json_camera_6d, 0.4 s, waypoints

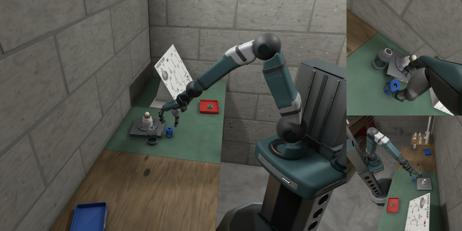R -20 35 1348, -3 85 53, -88 -27 38, 54, tips 15 12 124, 21 81 125, 4 81 125. Base. Camera 1572, 0 -85 -52
{"arm": {"position": [-0.020, 0.035, 1.348], "rotation": [-0.465, 0.461, -0.756, -0.885, -0.269, 0.381], "gripper": 0.054, "thumb": [0.015, 0.012, 0.124], "index": [0.021, 0.081, 0.125], "middle": [0.004, 0.081, 0.125]}, "base": [0.000, 0.000, 0.000]}

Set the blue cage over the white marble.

{"arm": {"position": [-0.019, 0.059, 1.364], "rotation": [-0.466, 0.462, -0.755, -0.884, -0.269, 0.381], "gripper": 0.042, "thumb": [0.015, 0.019, 0.124], "index": [0.021, 0.078, 0.125], "middle": [0.004, 0.079, 0.125]}, "base": [0.000, 0.000, 0.000]}
